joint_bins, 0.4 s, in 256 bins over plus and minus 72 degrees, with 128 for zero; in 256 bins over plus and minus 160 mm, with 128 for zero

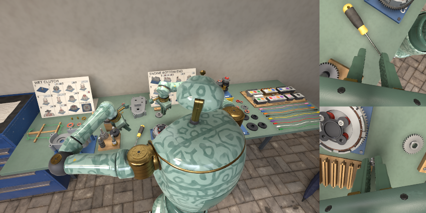R joints 95 22 -81 107 -134 122 125, 433 -54 151, 2 -1 -100, 99 12 2, 9. L joints 89 67 -72 124 133 -94 -5, 402 212 172, 0 -41 -91, -100 0 0, 25. Torso joints 303. Base. Camera -209 304 865, 66 -34 -67, -46 -89 -1

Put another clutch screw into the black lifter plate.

124 122 124 142 127 123 122 0 128 128 128 128 128 128 128 58 128 128 128 128
